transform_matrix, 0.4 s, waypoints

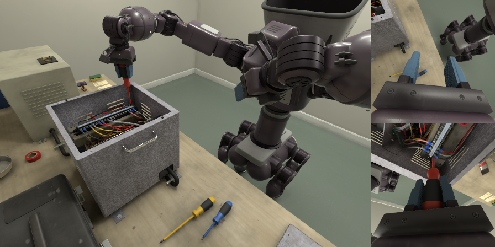R 735 -387 410, -2 -1 -100, 67 -74 -1, 30. L 622 107 485, -35 -61 -71, -87 50 -1, 50. Camera 1048 321 717, -54 -58 -61, -74 67 2
right matrix: 0.743 0.669 -0.022 0.735 0.669 -0.743 -0.010 -0.387 -0.023 -0.007 -1.000 0.410; gripper: 0.030
left matrix: -0.360 -0.865 -0.349 0.622 -0.611 0.501 -0.613 0.107 0.705 -0.008 -0.709 0.485; gripper: 0.050

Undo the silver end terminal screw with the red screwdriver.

right matrix: 0.009 1.000 -0.008 0.737 1.000 -0.009 -0.028 -0.388 -0.029 -0.008 -1.000 0.394; gripper: 0.000
left matrix: -0.356 -0.865 -0.352 0.625 -0.611 0.501 -0.613 0.107 0.707 -0.003 -0.707 0.482
